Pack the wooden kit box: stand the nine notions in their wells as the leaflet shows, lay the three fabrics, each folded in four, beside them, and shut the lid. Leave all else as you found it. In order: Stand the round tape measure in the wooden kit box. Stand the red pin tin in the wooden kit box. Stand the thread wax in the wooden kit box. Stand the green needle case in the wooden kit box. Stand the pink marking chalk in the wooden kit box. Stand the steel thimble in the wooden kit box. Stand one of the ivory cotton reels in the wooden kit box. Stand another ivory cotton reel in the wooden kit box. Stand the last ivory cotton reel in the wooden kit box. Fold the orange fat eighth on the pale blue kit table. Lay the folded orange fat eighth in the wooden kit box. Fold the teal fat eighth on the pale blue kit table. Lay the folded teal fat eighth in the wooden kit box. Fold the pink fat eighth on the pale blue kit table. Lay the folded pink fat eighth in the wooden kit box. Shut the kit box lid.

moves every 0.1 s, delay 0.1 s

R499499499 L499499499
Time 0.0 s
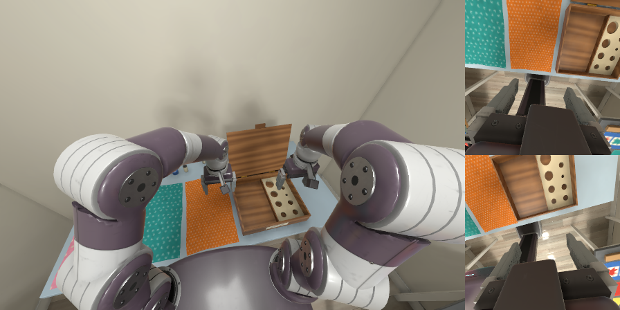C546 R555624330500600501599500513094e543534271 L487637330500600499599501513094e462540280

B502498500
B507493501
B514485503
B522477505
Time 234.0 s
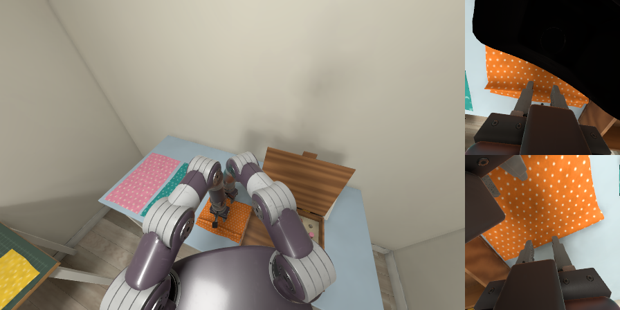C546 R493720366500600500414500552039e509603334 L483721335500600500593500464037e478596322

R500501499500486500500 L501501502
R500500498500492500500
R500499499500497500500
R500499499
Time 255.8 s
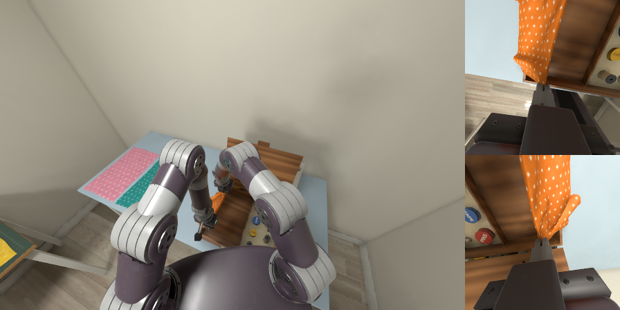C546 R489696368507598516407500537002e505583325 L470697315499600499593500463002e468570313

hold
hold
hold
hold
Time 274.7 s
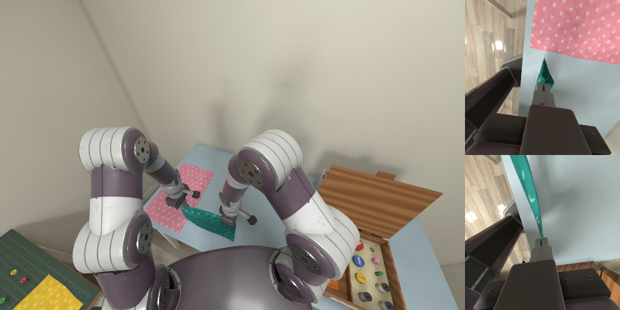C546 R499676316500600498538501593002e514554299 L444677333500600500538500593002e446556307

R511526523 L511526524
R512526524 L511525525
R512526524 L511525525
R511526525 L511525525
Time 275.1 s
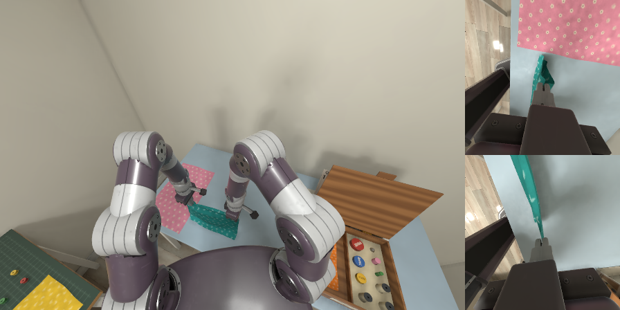C546 R504687327500600498538502593002e514564311 L448689343500600500537500593002e448567316

R511525525 L511525525
R511525525 L510525526
R511525524 L510525525
R511525524 L510525525
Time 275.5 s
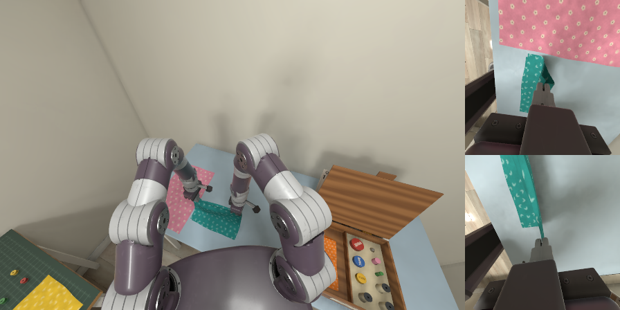C546 R508698337500600498538501593002e516574321 L452700354500600499538501593002e451580323

R510525525 L510525525
R510525525 L510525526
R511525525 L510525525
R511525525 L510525526
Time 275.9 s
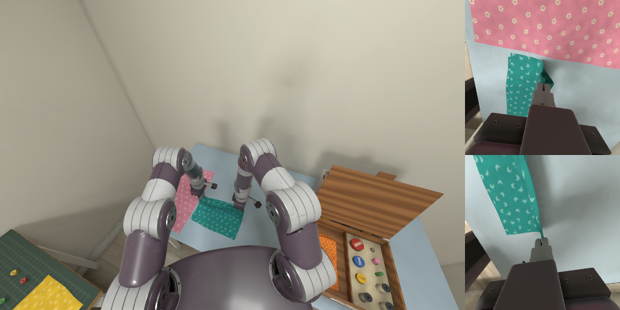C546 R512709348500600498538501593002e519586329 L457711364500600499537501593002e454594329

R510525525 L511525525
R510526525 L511525525501500500500
R510525524 L510524524
R509522521 L508522522
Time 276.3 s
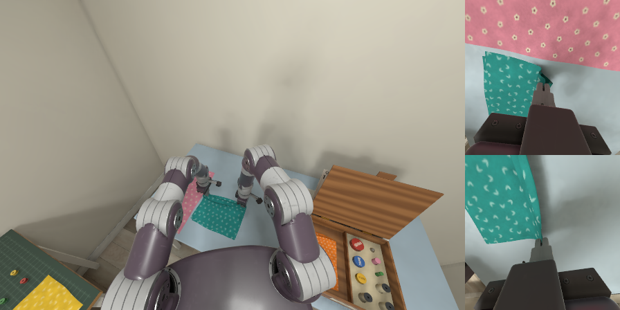C546 R516720358500600498538501593002e523598335 L461722375500600499537501593002e457610331

R507519517 L506519518
R506516514 L505516514
R505514511 L505514512
R504511509 L504511509
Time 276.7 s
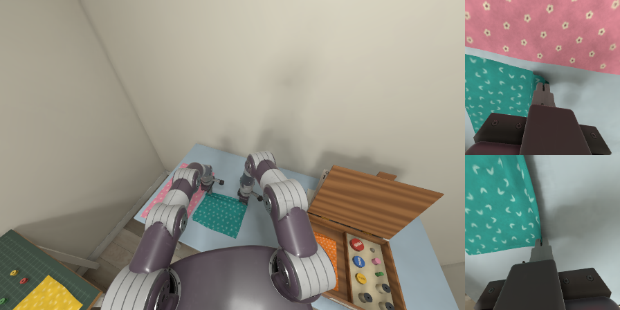C546 R519727364500600499538501593002e525607338 L463729381500600499537501593002e458625330

R503508507 L502508507
R501504504
L500500500
hold
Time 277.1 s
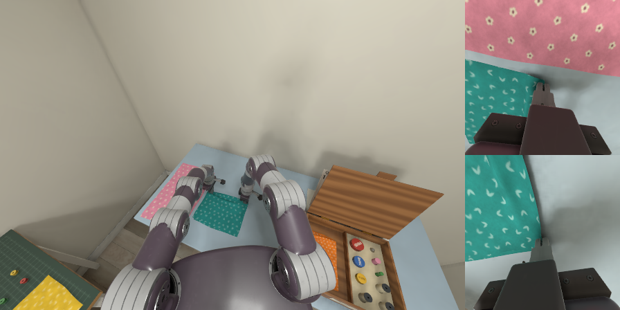C546 R520730367500600499538501593002e526610338 L464732384500600500537500593002e458631329

hold
hold
hold
R500499499500499500515 L500499499500500500515
hold
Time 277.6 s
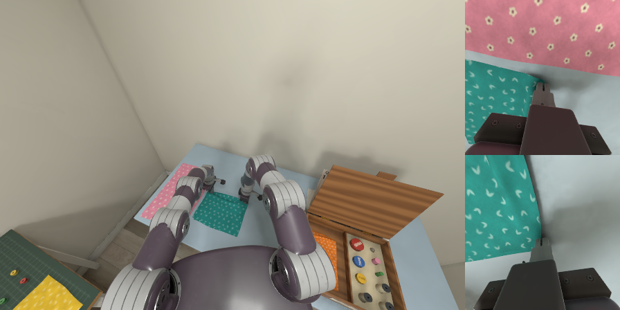C546 R520730367500600499538501593005e526610338 L464732384500600500537500593002e458631329

R500499499500500500500
hold
R501499500 L500499500
R502498503 L501498502
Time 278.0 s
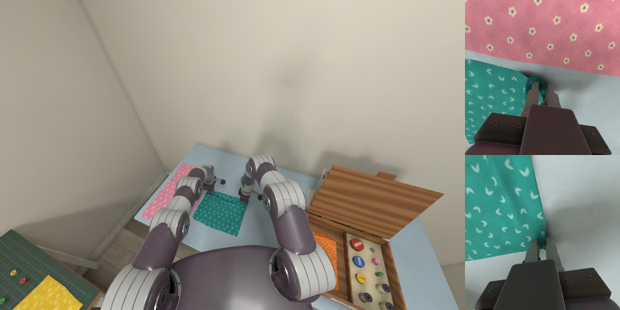C546 R520730367500600499537501593017e526610338 L464732384500600500537500593017e458632329

R503497507 L503497505
R504495510 L504494508
R502487509 L504487505
R498473506 L503474500
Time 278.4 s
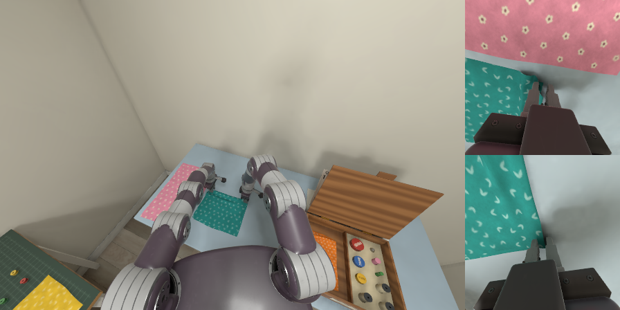C546 R521726371500600499537501593017e527609339 L466728387500600500537500593017e458636328

R494469504500503500503 L502467492501503500503
R491476502500508500500 L501472483500508500500
R490485502500513500503 L500481477499512500505
R491491502500516500500 L500490474499516500500
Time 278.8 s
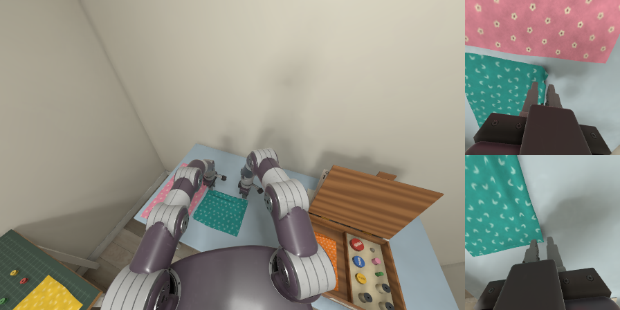C546 R518718373500600499549501587023e526601338 L466719381500600501549499587023e459614331

R492494503500517500504 L500494472499518500504
R491496503500517500500 L500495470499518500500
R490496502500518500503 L500495470500518501503
R490496502500518500500 L500496470500518501500
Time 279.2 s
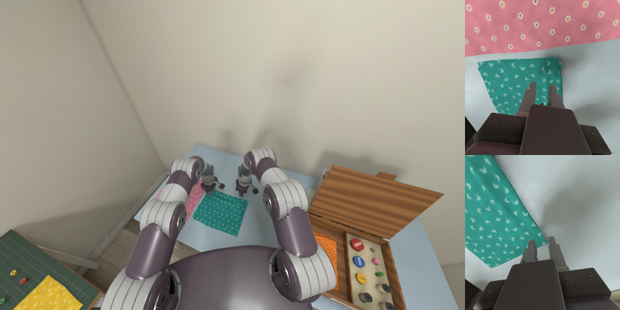C546 R514716374500600499567501574030e524601337 L466717370500600501567499574030e460603329

R490497503501518500504 L500496471499518500504
R489498503501518500500 L500496471499518500500
R489498503500518500503 L501497472499518500503
R490498503500518500500 L501498472499518500500
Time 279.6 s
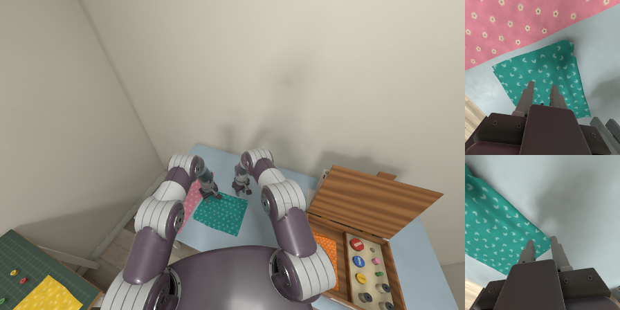C546 R509715376500600499586501551037e521601337 L467716357500600500586500551037e461596328

R490498503501517500500 L502499473499518500500
R489499503501517500500 L502499474500518500500
R489499503500518500500 L502500475500518500500
R489500503500518500500 L502501476500518501500
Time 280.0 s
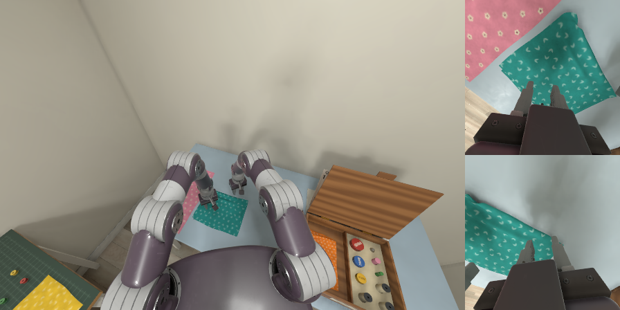C546 R506715377500600500595500530037e519603337 L467716348500600500595500530037e463592326

R489500503500518500500 L503501477499518501500
R489501503500518500500 L504501477499518500500
R489501503501518500500 L504502478500517500500
R489502502500518500500 L503503477500518500500
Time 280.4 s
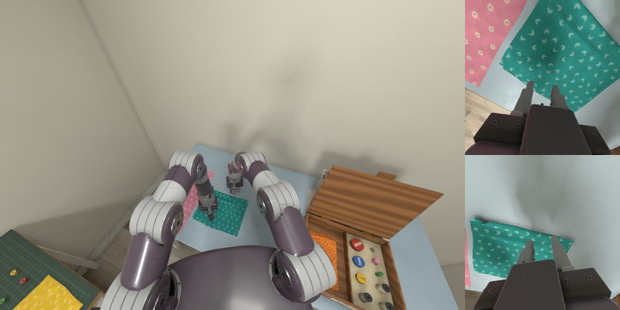C546 R500716379500600500600500501037e516605337 L469717338500600500600500501037e465591324

R489501503500517500500 L504503477500518500500
R489502504501517500500 L504503477500518500500
R490502503501517500500 L504503479500517500500
R491501503500516500500 L504502480500515500500
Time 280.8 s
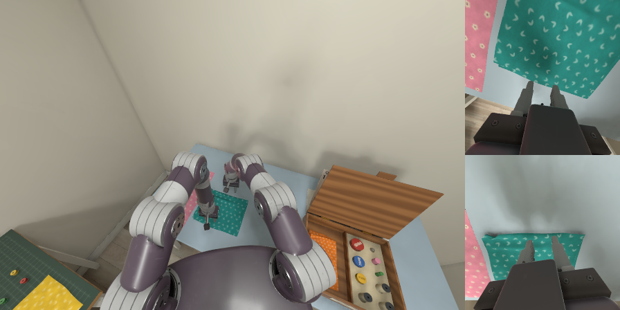C546 R496717380500600500597500476037e514609337 L470718330500600500597500476037e468591323

R492500502500513500500 L503502483500513501500
R493501501500510500500 L502502486500510501500
R496501500501507500500 L501501491500507500500
R498499500 Le503500505
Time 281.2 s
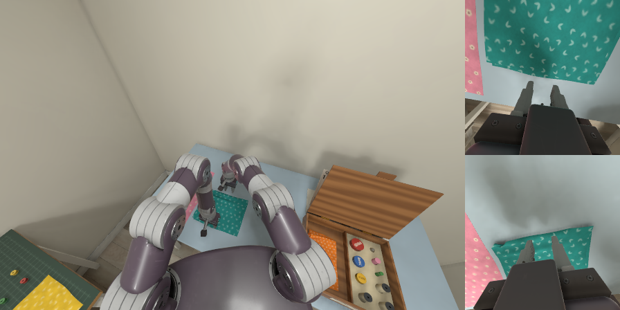C546 R494718381500600500593500464037e512611337 L471719325500600500593500464037e470592321

L500499498
hold
hold
R499507498 L501507499
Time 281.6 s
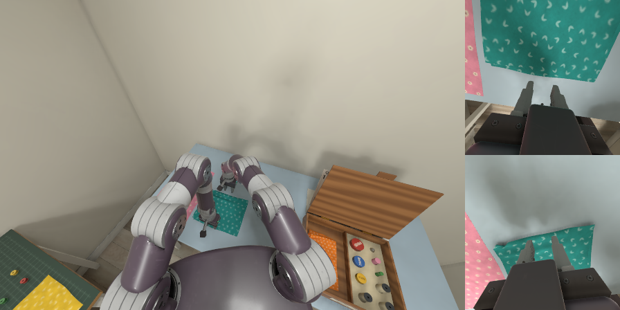C546 R493718381500600500593500463037e512611337 L471719325500600500593500463037e470592322

R496516496 L501516500
R495525494 L501524500
R495527495 L501527500500500500500
R497524496 L501523500
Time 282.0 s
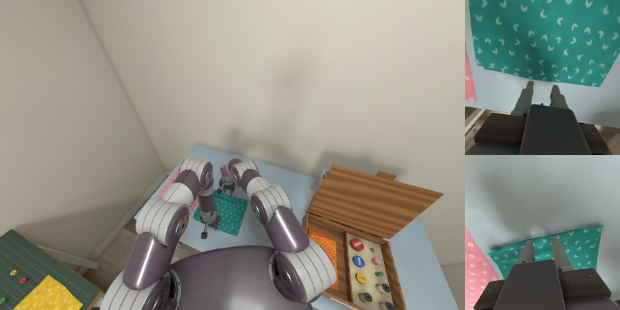C546 R492727380500600500593500463037e511620336 L472728325500600500593500463037e471601324

R498517497500500501500 L500517500500500500500
R499511498 L500511499
R500507499 L500507499
hold
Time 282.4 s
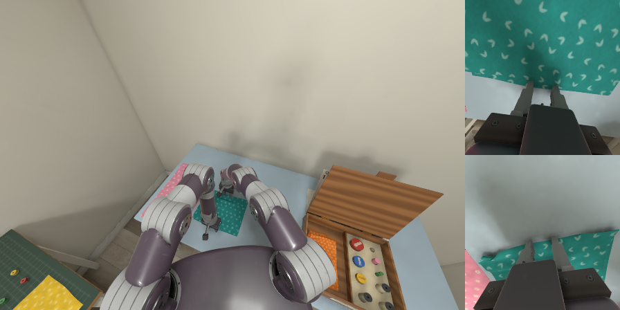C546 R491732381499600500593501463037e511625337 L472733326500600500593500463037e471606325

hold
R501506498
hold
R501506498500500499490 L500504499499500501490
R501506498500500499490 L500504499499500501490
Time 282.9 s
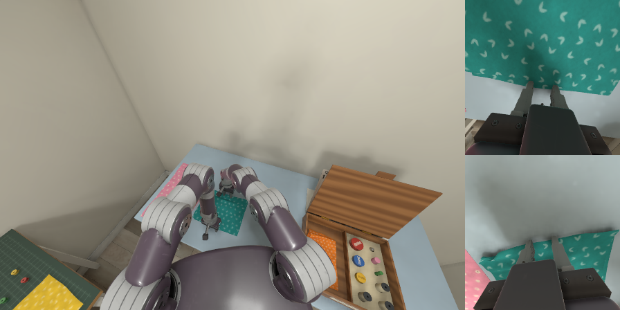C546 R491732381499600500593501463037e511626337 L472733326500600500593500463037e471606326

R501506498500500500490 L499504499499500500490
R501506498500500500490 L499504499499500500490
R501506497500500499490 L499504499499500500490
R501506498500500499491 L500504498499500501491
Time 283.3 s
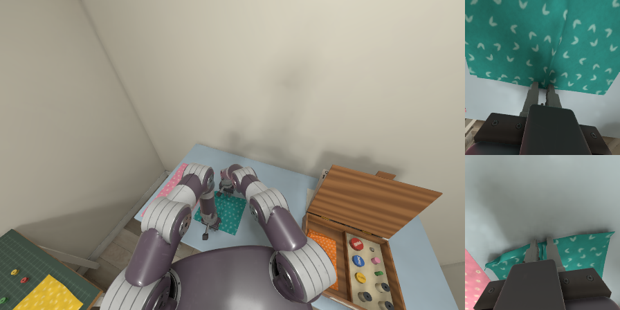C546 R491732381499600500593501463011e511625337 L472733326500600500593500463017e471606326

R501506498499500500495 L500504498500500501492
R501506497499500500494 L500504498499501500494
L499504498499501500495
hold
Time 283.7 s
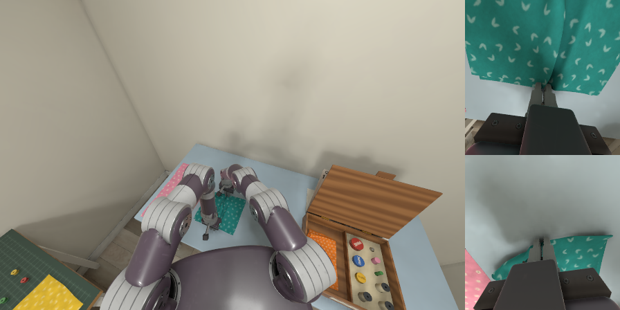C546 R491732381499600500593501463007e511626337 L472733326500600500593500463007e471606325

hold
hold
hold
R501501498 L499499498
R501495497 L499493498
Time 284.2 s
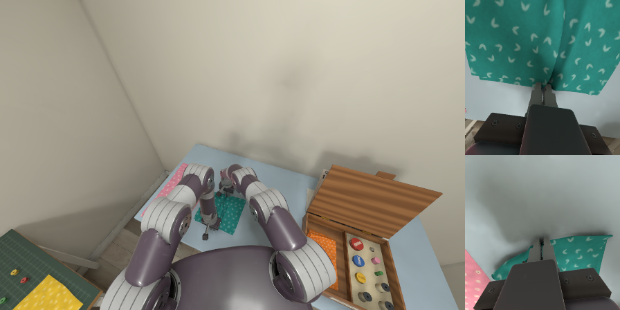C546 R491731381499600499593500463007e511625336 L472733326500600500593500463008e471606325

R501486498501500499500 L499484498
R500477496 L499477497499499501500
R499469496 L499471495
R499466494 L499467494
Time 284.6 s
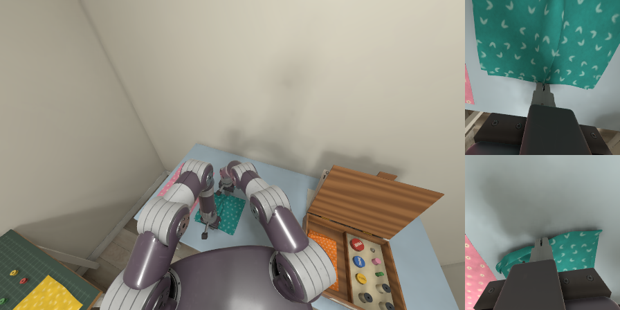C546 R491722379500600501593500463002e510615336 L471722324499600499593500463002e471597323

R499464494 L498465494
R498463494 L498464494
R498463494 L497464494
R498463494e500482496 L497465494e495466492
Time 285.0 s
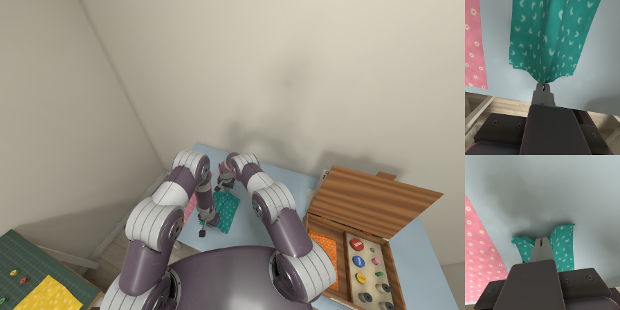C546 R490707376500600501593500463002e510600334 L470708322499600499593500463002e470583319

R499467494 L498468494
R499470494 L499471495
R500476494e499476499 L499476496e493479484
R499481496e498481501 L499481497e493484484
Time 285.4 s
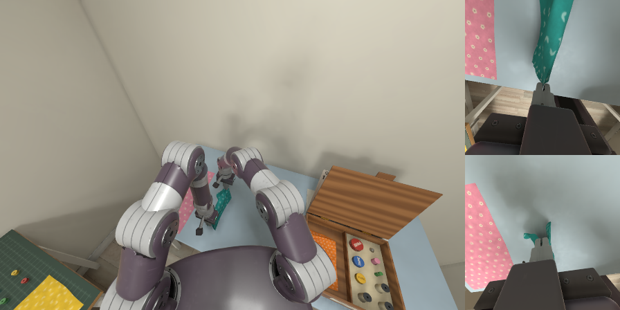C546 R490696375500600501593500463002e511590331 L470697321500600499593500463002e468571314

R499489497 L499490498e496492491
Le499497498
hold
R501500500
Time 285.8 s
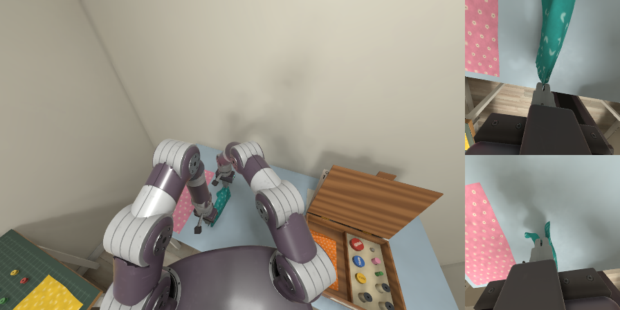C546 R489694374500600500593500463002e510588331 L470695321500600499593500463002e467569311

hold
L500499498
hold
hold
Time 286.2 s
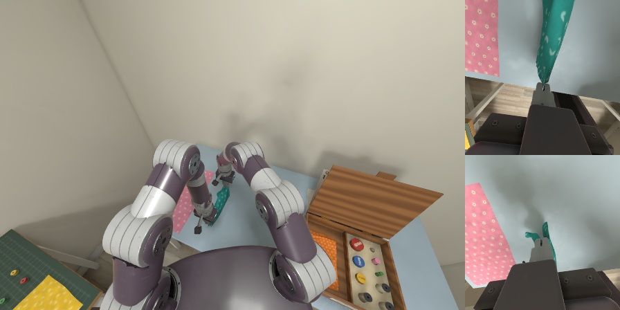C546 R489694374500600500593500463002e511588331 L470695320499600499593500463002e467569311

hold
hold
hold
hold
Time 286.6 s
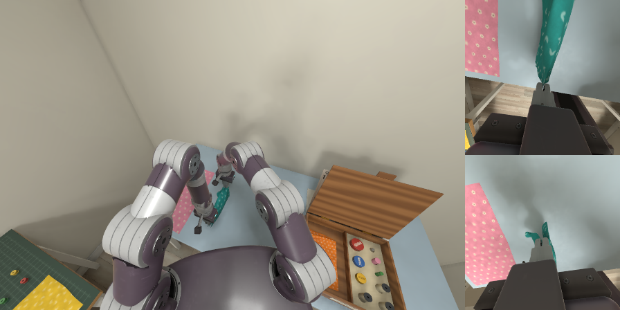C546 R489694374500600500593500463002e511588331 L470695320499600499593500463002e467569311

hold
hold
hold
hold
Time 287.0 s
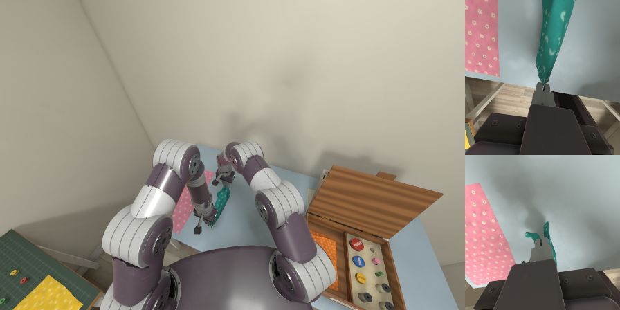C546 R489694374500600500593500463002e511588331 L470695320499600499593500463002e467569311

hold
hold
hold
B499499500
B497494500
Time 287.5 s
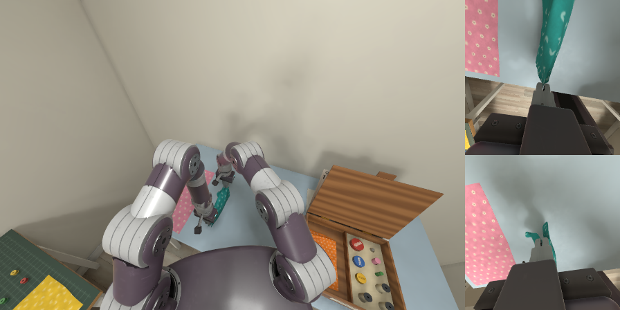C546 R490694374500600500593500463002e511588331 L470695320500600499593500463002e467569311

B493487500
B488480500
B484473500
B480465500
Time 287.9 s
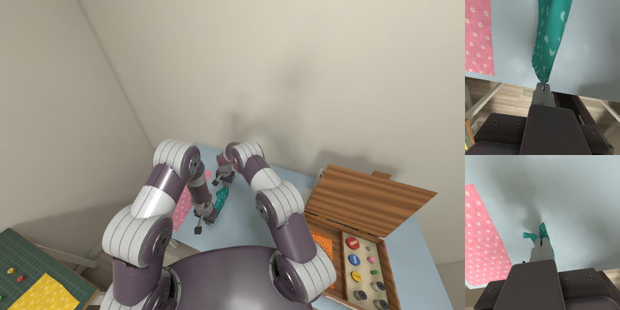C546 R490694374501600500593499463002e512587330 L470695320500600499593500463002e468569310

B477459500
B474454500
B471449499
B468445499
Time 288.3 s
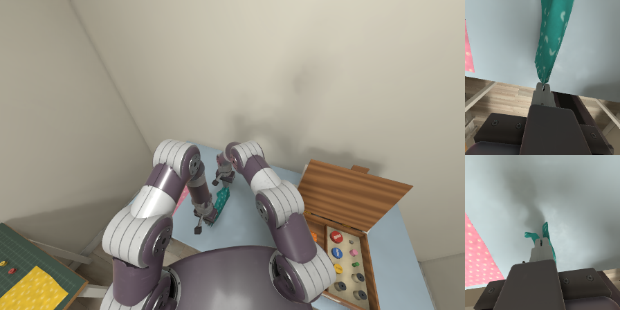C546 R490694374501600500593500463002e508588331 L470695320500600499593500463002e465569312

B466441500
B465439500
B464437500
L500500500 B463435500
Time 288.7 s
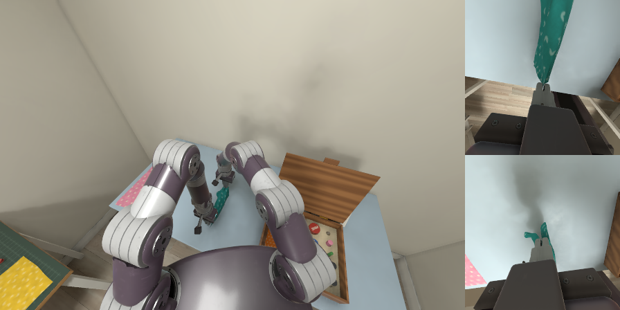C546 R490694374500600500593500463002e511588331 L470695320500600499593500463002e467569311

B464436500
B464437499
B464438499
B466441500
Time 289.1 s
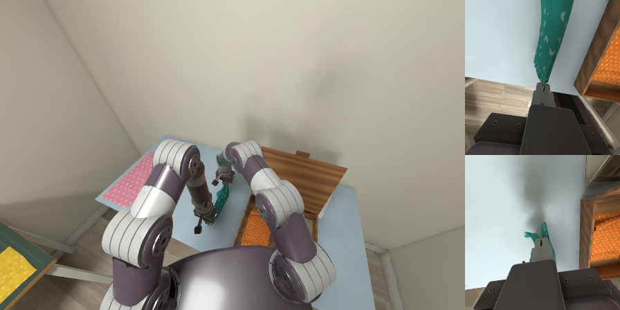C546 R489694374500600500593500463002e511588330 L470695321499600499593500463002e467569311

B469445500
B470448500
B473453499
B477460499
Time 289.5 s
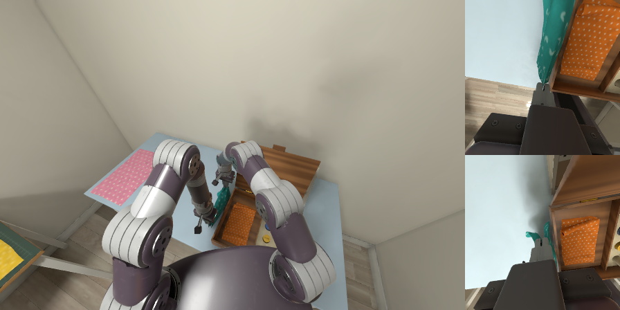C546 R489694375500600500593500463002e510588331 L469695321499600499593500463002e466569311

B481466500
B484472500
B488479500
B492487500
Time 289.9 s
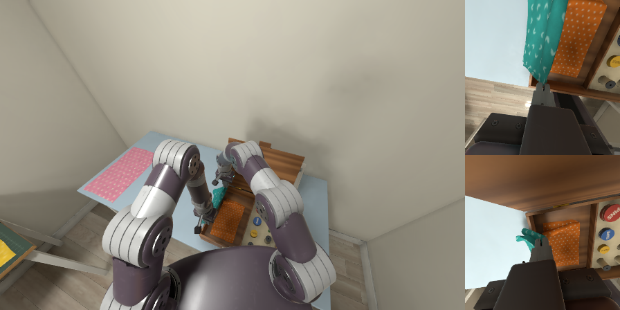C546 R489694375500600500593500463002e509588331 L469695321499600499593500463002e466569311

B497494500
hold
hold
hold
